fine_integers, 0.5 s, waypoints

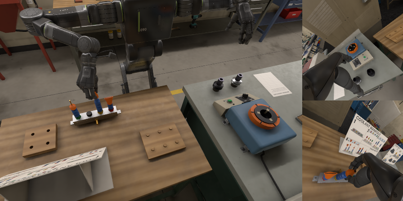R 356 -371 1031, 0 0 -100, 90 -43 0, 18, tips 15 29 124, 24 62 125, 6 62 125, -10 43 56, -22 42 51. L 334 350 1224, 0 0 -100, -100 0 0, 96, tips 15 12 123, 21 -106 124, 4 -106 125, -13 -107 122, -28 -104 102. Base. Camera 917 -317 1640, -57 25 -78, 33 94 6
35627,-37105,103149,26525,16829,79,1831,1485,2916,12402,2355,6246,12522,588,6249,12522,-1023,4310,5604,-2196,4158,5111,33357,34999,122366,22198,-22215,-21,9600,1505,1200,12308,2108,-10565,12424,399,-10619,12530,-1253,-10690,12154,-2813,-10437,10222,0,0,0

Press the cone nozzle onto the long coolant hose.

35778,-36938,103051,26523,16831,85,368,1518,4332,12008,2269,5732,12377,576,5592,12265,-1076,4270,5553,-2156,4155,5109,33358,35001,122366,22199,-22214,-21,9600,1505,1200,12308,2108,-10564,12424,399,-10619,12530,-1253,-10690,12154,-2813,-10437,10222,-5,2,3
